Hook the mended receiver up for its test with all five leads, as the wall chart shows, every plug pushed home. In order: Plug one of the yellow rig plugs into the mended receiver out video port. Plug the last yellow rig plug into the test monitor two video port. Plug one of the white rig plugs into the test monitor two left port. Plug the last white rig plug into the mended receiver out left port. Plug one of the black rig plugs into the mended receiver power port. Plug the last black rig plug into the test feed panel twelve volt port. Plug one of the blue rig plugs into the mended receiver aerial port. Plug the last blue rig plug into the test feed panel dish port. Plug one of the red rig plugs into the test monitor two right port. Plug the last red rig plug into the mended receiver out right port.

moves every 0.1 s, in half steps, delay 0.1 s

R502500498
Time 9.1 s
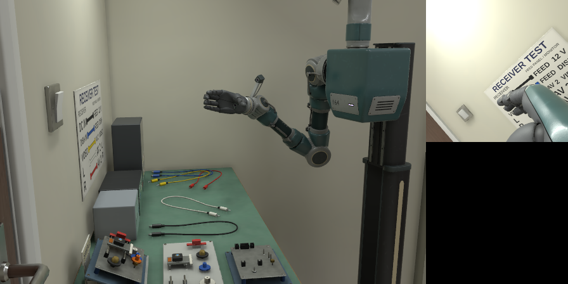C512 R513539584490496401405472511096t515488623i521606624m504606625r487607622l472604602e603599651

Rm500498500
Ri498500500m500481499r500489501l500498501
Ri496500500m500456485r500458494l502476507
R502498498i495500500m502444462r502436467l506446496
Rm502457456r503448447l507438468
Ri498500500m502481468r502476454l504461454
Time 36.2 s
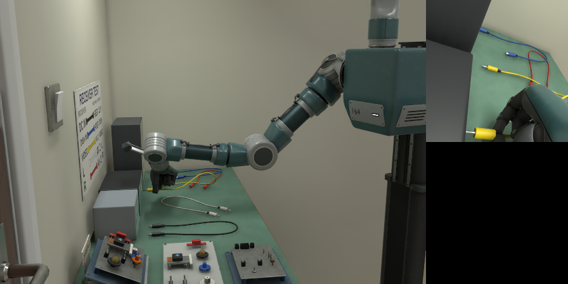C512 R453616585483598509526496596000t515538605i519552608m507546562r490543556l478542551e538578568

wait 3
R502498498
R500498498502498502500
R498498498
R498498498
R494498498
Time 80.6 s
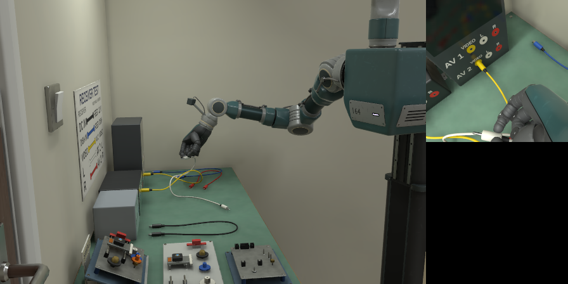C512 R475597623476570433443546568001t516535607i518556610m506545563r490543556l478542551e584566642

R462518551492546495500
R458522547490546495500
R455528540490546495500
R447532534490544497500i504485490
R441536529492542497500t503517490i504483487
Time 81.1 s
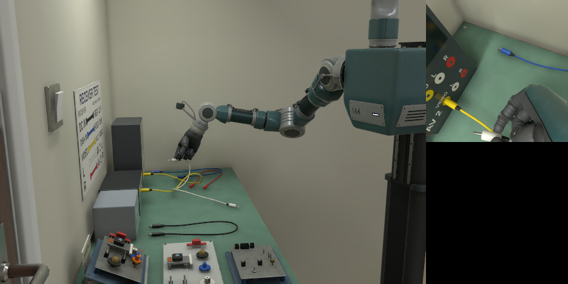C512 R462603635454566440475555580001t516535607i518556610m506545563r490543556l478542551e575568638

R440536521492534499500t504520488i505480485
R443534511494526500500t504522485i505478482
R454530504498514500500t505525483i506476480
R464520499500508500500t505527480i506474477
R480510498
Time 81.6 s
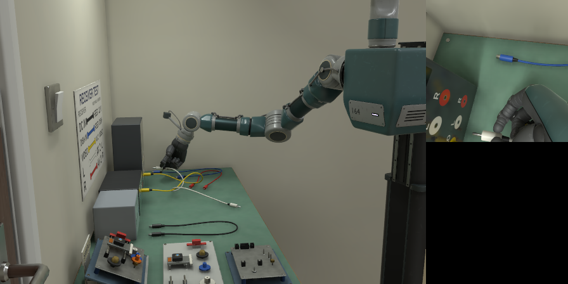C512 R448611639444564447491559580000t516535607i519556610m506545563r490543556l478542551e561569630

Rt504523484i505477481m500501499r500501499l500500499
Rt504519488i504481485m500501498r500501498l500501498
Rt503514492i503484489
Ri503485490
R502500498m500500501r499500500l500499501
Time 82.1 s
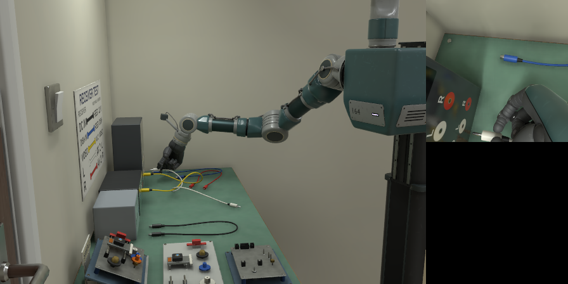C512 R447612639444564448492559580001t516535607i519556610m506546561r490544555l478543549e560569629

R496502498500506496500
R492504497501510490500
R488504497501512490500
R488504497501510492500
R490502497500506494500
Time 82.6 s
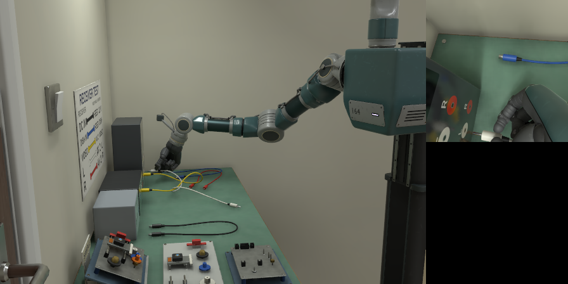C512 R445613639444567451500559581001t516535607i518555610m506546562r489544555l477542550e556568627

R492498497
hold
hold
hold
R506498500500498504500
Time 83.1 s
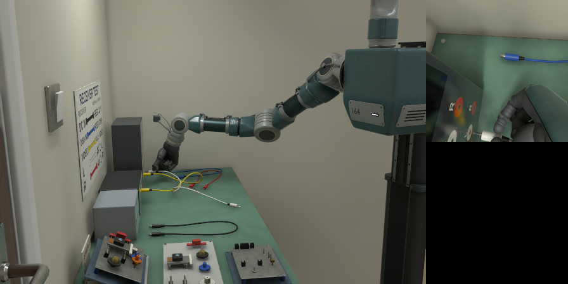C512 R443614638445568452503559581001t516535607i518555610m506546562r489544555l477542550e552567624

R506500502500496506500
R502500500
R496498498
R494498496
R496498498
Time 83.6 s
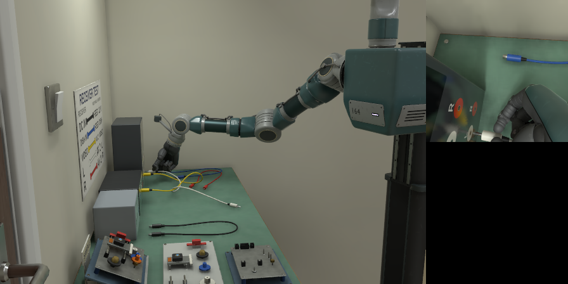C512 R442614639444567451500559581001t516535607i518555610m506546562r489544555l477542550e552568624

R496496498
R496496498
R494498498
R490498497
hold
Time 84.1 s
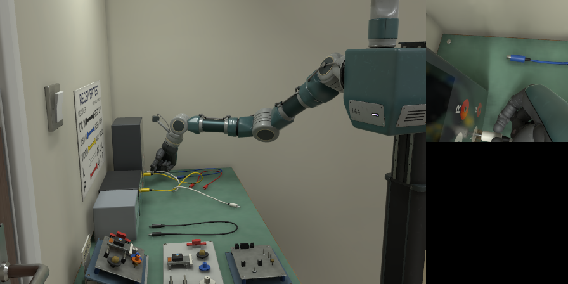C512 R440614639444567451500559581001t515535607i518556610m506546562r489544555l477542550e550567623

R496498496t503517490i504483487m500499501r500500501
Rt503519488i504481485
Rt504522486i505479483
Rt504524484i505477481l501500500
R502496498t502513493i502487492
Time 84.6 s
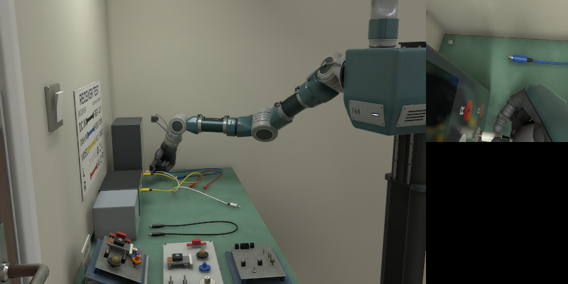C512 R440614639444567451500559581000t515535607i519556610m506545563r489544556l477542551e549566623

R504498500t501500500i499500500l499500500
R506498500t500499500i499501500l499500500
R506498500t500498500i499502500
R510498499t500497500i500503500l501500500
R514500495t500496500i500504500
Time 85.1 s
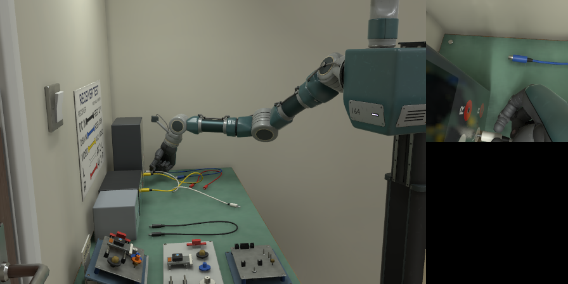C512 R440614639444567451500559581003t515533607i518557610m506545563r489544556l477542550e550567623

R517502491t501495500i500507499m500499504r500498503l501500502
R517502489t501498500i499505499m500498507r500499504l501499504
R515502489t502501500i500503499m500498507r500498506l501498506
Ri500500499m500500506r500499503l501499503
Rm500501505r501497504l501498503
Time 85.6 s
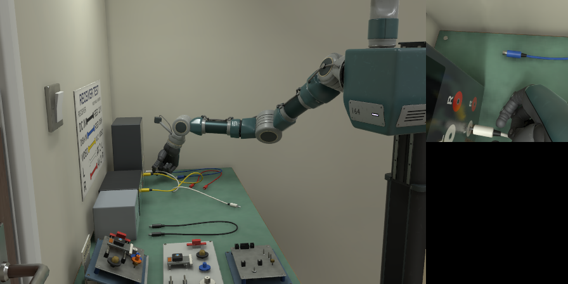C512 R443615637444567451500559581007t517531607i518563609m506543570r490541562l478540556e554569624

Rr501498504l501499503
hold
Rr500500502
Rl500500501
Ri500498500l500500501
Rt500505500i500495500r500501501
R502500500i500495500
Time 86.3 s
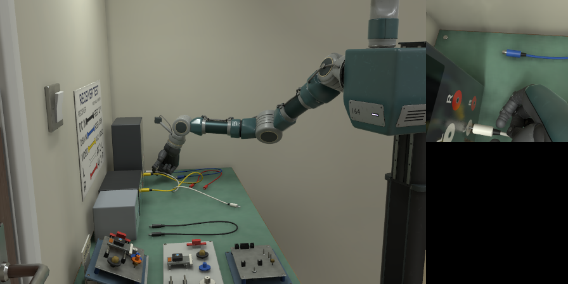C512 R443615637444567451500559581006t517532607i518562608m506544574r490540566l479539559e554569624

Ri500494500
Ri501494500
R502498498i501494500
R500498496t500498499i500498499
R496496496t501508495i502491494m500500499r500500498l500500499
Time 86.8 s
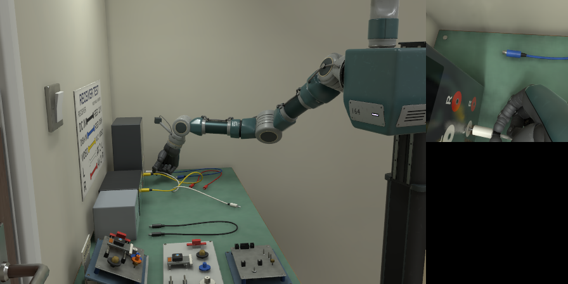C512 R443615637444567451500559581000t517535607i519555609m506544574r490540566l479539559e553569624

R492496495t502516490i503484489m500500497r500500497l501500497
R488494497t503520488i504481486
R484494495m500500497r500500497
R482494495m500500497r499500497l500500497
R480494494i504481487m500500497
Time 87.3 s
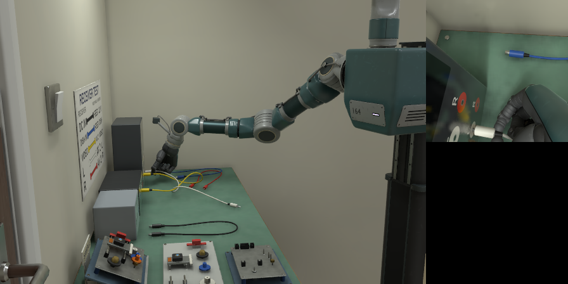C512 R441615637444567451500559581000t516536606i519554608m506544570r490540562l479539556e550568622

R482492495m500500497r500500497
R483490493m500500497r500501497l501501498
hold
R482490495m500500497r500501497l500501498
hold
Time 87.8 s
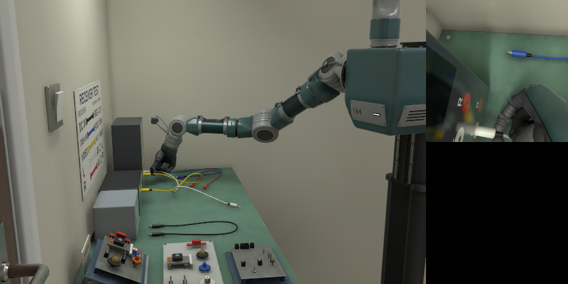C512 R440615637445568451501559581000t515536606i519555608m507544566r490541558l479540553e549567621

hold
R494494498t505518489i504482487m500501499r500501499l500501499
R504496502t504512493i502489492m500500502r500500502l500500501e509496513
R506498500t503501498i500501497m500500503r500499506l501499506
R504496500t502496500i499507499m500499509r500499505l500498505
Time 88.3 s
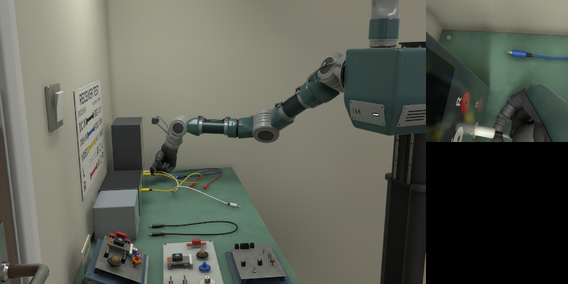C512 R441616637444567451500559581000t516536606i520555608m507544566r490541559l479540553e551567623

R502490502t501495501i498508500m500499508
R503484508t501494502i498508501m500500506r500500503l500500502
R509476515t500497501i499503501m500500503
R513470517500498500500
R520474504502490500500t500501499i500499500r500500502l500500502
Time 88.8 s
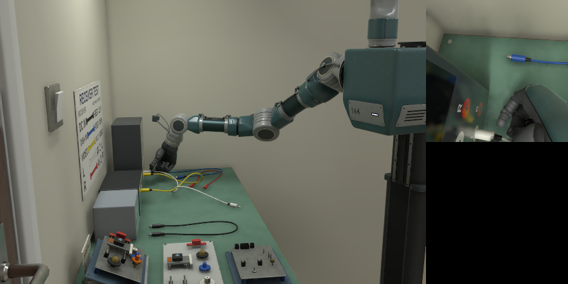C512 R442612640444567451499559581008t518531607i518563608m507543574r490540564l479539558e552566625

R525482484506478498500
R531484468510464499500t500501500
R537480461512456499500
R544480455512450501500
R546478452512446503500
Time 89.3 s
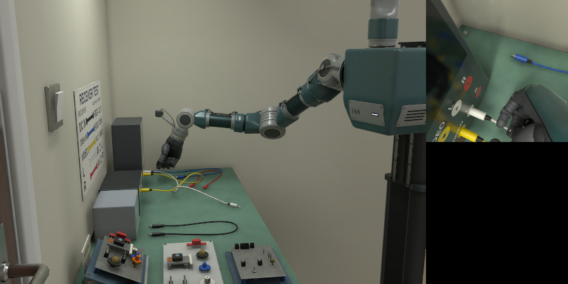C512 R449608634458571443479553582006t518532607i518563608m507543574r490540566l478539560e557566630

R548478452512444503500
R548480450512444503500
R548482450512444505500
R548484448511444507500
R548484450511444509500
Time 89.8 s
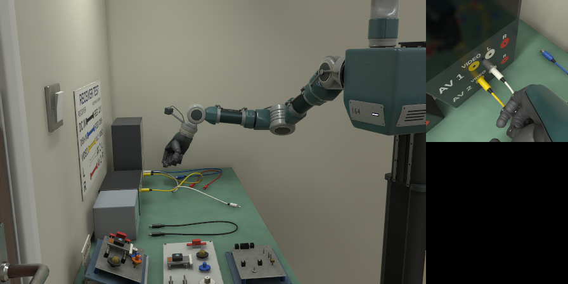C512 R461604621484577438441543568006t518532607i518563608m507543574r490540566l478539560e567564637

R548484450509444509500
R548486450507444509500e525488518
R548488448507446511500
R550490448507446511500
R551492446505444512500
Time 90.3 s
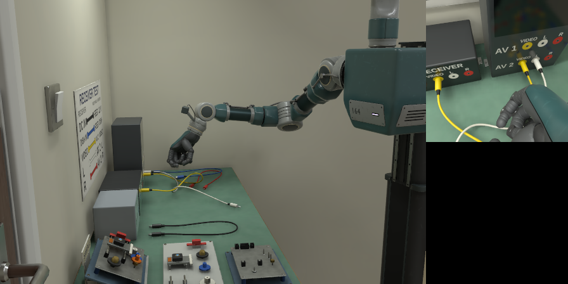C512 R475601607508583444410530532006t518532607i518563608m507543574r490540566l478539560e576562642

R550494448503444512500
R552498448503444512500
R552502448503444512500
R555506446501444512500
R555510446499444514500
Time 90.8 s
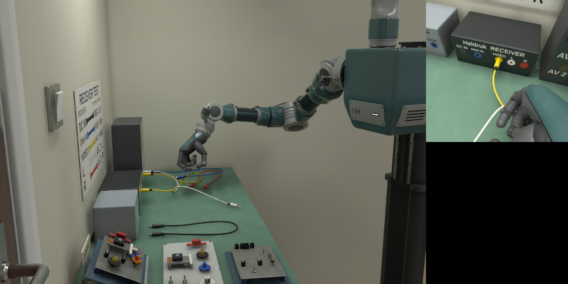C512 R486601596521586454402520491006t518532607i518563608m507543574r490540566l478539560e579563643

R555514446497446514500
R554518448497446514500
R556520448495444512500
R556524450493444511500
R556528452493446511500
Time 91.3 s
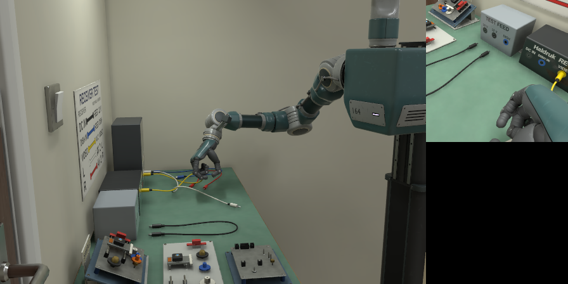C512 R500605583531588465416508447006t518532607i518563608m507543574r490540566l478539560e582566641

R551534460493452509500
R545538466493460507500
R534540477496472506500
R521538486498482504500
R511524493498492502500
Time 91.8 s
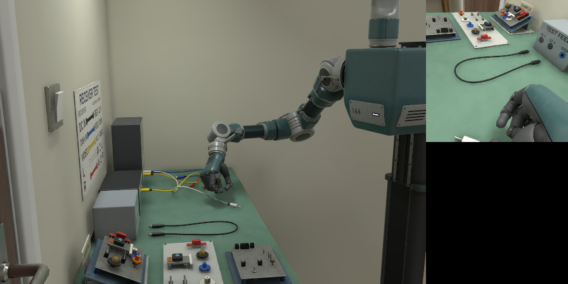C512 R511616575535589472440499420006t518532607i518563608m507543574r490540566l478539560e583572637

R504510496
R504500498500500500500
hold
R502498500
hold
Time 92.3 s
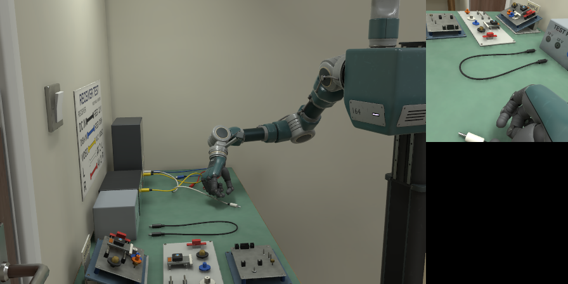C512 R511617575535589472440499420006t518532607i518563608m507543574r490540566l478539560e583572637

hold
R500500500
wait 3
R511506493t500497500i500503500
R519514487
R525524486
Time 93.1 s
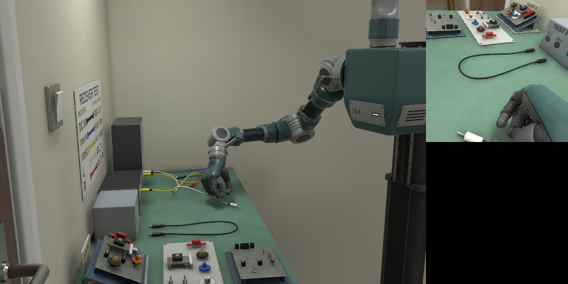C512 R512618574535589472440499420008t518531607i518564608m507543574r490540566l478539560e584573637

R523528486
R519528487500502500500
R513526491
R506520496
R504516498
